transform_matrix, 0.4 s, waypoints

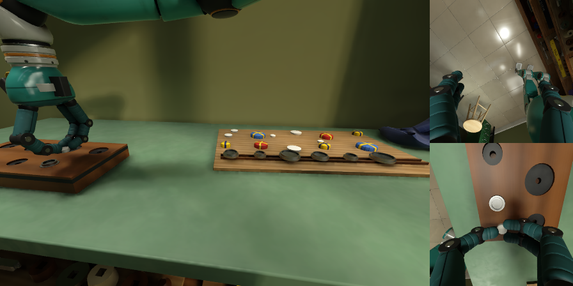R 590 -37 65, 0 0 -100, 66 -75 0, 6, tips 0 -13 130, 12 11 131, -12 10 131. L 272 425 312, -1 1 -100, 12 -99 -1, 126, tips 0 75 145, 12 -74 147, -12 -74 147. Base. Head -40 21. Camera 171 -59 199, 71 -60 -36, -64 -77 0
right matrix: 0.755 0.656 -0.001 0.590 0.656 -0.755 -0.003 -0.037 -0.003 0.002 -1.000 0.065; gripper: 0.006; thumb: 0.000 -0.013 0.130; index: 0.012 0.011 0.131; middle: -0.012 0.010 0.131
left matrix: 0.993 0.118 -0.005 0.272 0.118 -0.993 0.009 0.425 -0.004 -0.009 -1.000 0.312; gripper: 0.126; thumb: 0.000 0.075 0.145; index: 0.012 -0.074 0.147; middle: -0.012 -0.074 0.147
base: 0.000 0.000 0.000
head: -0.698 0.368

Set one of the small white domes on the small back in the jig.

right matrix: 0.750 0.662 0.007 0.598 0.662 -0.750 -0.002 -0.022 0.004 0.006 -1.000 0.065; gripper: 0.000; thumb: 0.000 -0.008 0.127; index: 0.012 0.006 0.129; middle: -0.012 0.006 0.129
left matrix: 0.993 0.118 -0.005 0.272 0.118 -0.993 0.008 0.425 -0.004 -0.009 -1.000 0.312
